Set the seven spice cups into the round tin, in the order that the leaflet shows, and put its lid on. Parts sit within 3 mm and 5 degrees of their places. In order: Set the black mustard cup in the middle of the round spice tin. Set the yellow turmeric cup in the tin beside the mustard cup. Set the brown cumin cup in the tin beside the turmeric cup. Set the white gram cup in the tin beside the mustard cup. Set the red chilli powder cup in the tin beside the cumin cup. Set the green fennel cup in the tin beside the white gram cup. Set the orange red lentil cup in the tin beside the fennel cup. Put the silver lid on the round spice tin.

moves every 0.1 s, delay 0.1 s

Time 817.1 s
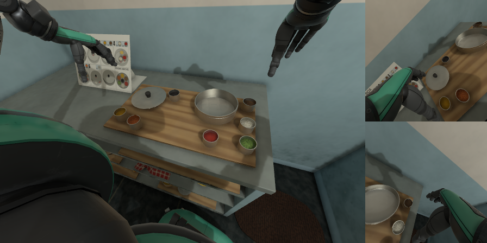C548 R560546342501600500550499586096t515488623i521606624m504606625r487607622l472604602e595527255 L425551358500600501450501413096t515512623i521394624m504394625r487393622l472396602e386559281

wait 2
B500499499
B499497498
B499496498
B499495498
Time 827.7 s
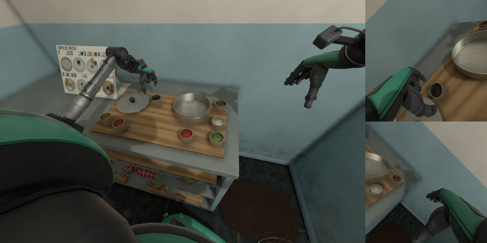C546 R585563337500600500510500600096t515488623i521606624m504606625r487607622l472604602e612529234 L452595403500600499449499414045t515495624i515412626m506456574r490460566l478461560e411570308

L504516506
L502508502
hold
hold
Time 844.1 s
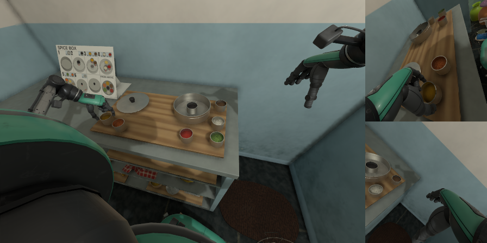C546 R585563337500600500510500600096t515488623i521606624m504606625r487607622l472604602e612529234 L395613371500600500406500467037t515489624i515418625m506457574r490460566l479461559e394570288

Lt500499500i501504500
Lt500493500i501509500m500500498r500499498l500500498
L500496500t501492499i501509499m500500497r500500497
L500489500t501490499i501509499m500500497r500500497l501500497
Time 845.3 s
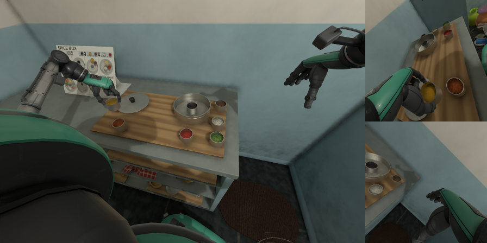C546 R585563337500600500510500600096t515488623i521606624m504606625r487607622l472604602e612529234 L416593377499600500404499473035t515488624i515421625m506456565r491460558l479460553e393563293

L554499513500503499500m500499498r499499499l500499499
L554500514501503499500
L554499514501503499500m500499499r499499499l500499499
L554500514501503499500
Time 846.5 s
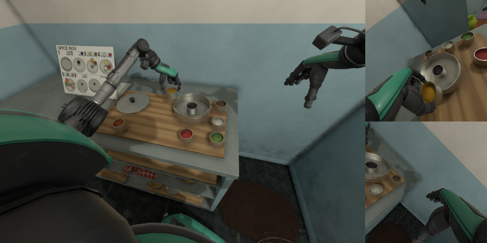C546 R585563337500600500510500600096t515488623i521606624m504606625r487607622l472604602e612529234 L486593395500600499401500487035t515488624i515421625m506455563r490457556l478458551e430565321

L550501513501503500500
L543503511501504500500
L532505508501503500500
L520507504501502500500
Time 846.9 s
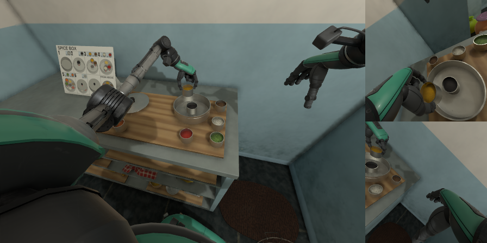C546 R585563337500600500510500600096t515488623i521606624m504606625r487607622l472604602e612529234 L504595400500600499400500492035t515488624i515421625m506455563r490457556l478458551e447560326

L510507502501502500500
hold
L501500500501500500500
hold
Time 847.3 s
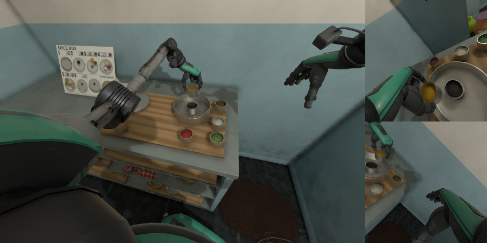C546 R585563337500600500510500600096t515488623i521606624m504606625r487607622l472604602e612529234 L507597400500600500400500494035t515488624i515421625m506455563r490457556l478458551e450559327

hold
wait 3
L501501499
L501503499
L501506499
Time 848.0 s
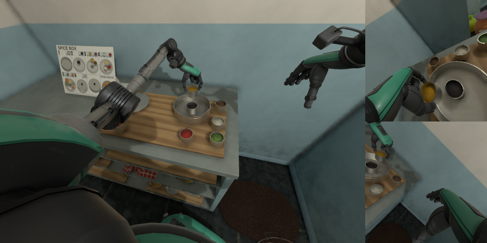C546 R585563337500600500510500600096t515488623i521606624m504606625r487607622l472604602e612529234 L507597400500600500400500494035t515488624i515421625m506455563r490457556l478458551e450560327

L501510500
L500511501
L500512501
L500515501
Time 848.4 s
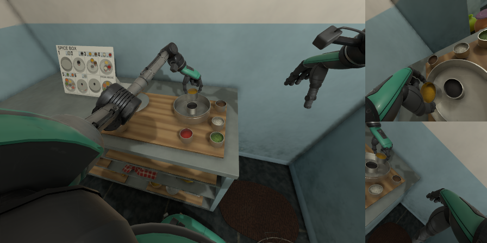C546 R585563337500600500510500600096t515488623i521606624m504606625r487607622l472604602e612529234 L507602400500600500400500493035t515488624i515421625m506455563r490457556l478458551e451561326

L500519500
L500521499t502491499i500509499
L500519498
L499514499
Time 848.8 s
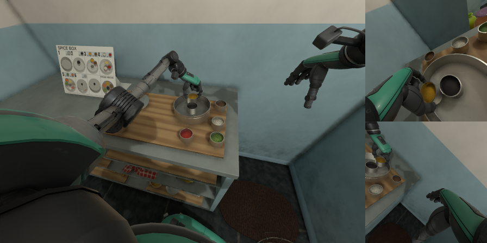C546 R585563337500600500510500600096t515488623i521606624m504606625r487607622l472604602e612529234 L507610400500600500400500493035t516488624i515421625m506455563r490457556l478458551e452563325

L499508499
L500503499
Lt499491500
hold
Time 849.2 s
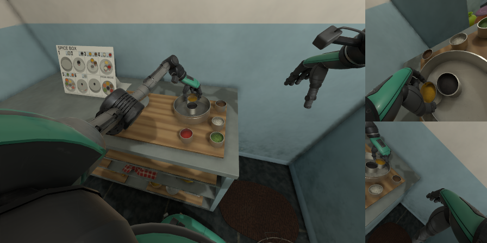C546 R585563337500600500510500600096t515488623i521606624m504606625r487607622l472604602e612529234 L507613400500600500400500493035t516488624i514421625m506455563r490457556l478458551e452564325

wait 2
Lt500495500i501504500
Lt501500500i500501500
Lt500501500i500499500
Lt500502500i500498500
Lt500502500i500498500
L500500500t500503500i500497500
Lt500501500i500497500m500501502r500501502l500501501
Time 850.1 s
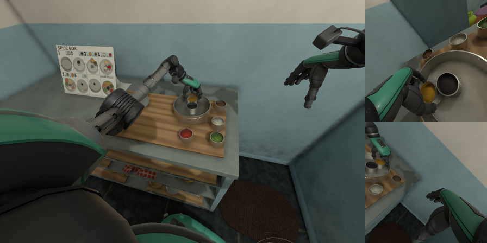C546 R585563337500600500510500600096t515488623i521606624m504606625r487607622l472604602e612529234 L507613400500600500400500493040t516492625i514418625m506455563r490457556l478458551e452564325

Lm500501505r500502503
L500498500t499499500m500500506r500502507l501502505
L500496500m500500506r500500504l501501504
L500491500m500500505r500500503
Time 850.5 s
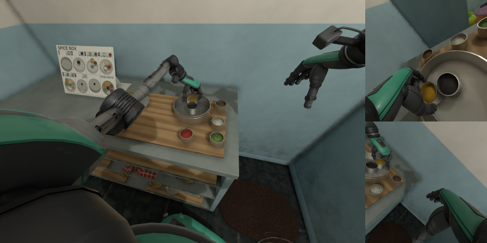C546 R585563337500600500510500600096t515488623i521606624m504606625r487607622l472604602e612529234 L507613400500600500400500494041t515492625i514416625m506455568r490459561l478460554e452564325

L500486500m500501504r500500502l500500502
L501482499500498500500m500501503
L502478499500495500500r500500502l500500502
L510479497500491499500r500500502
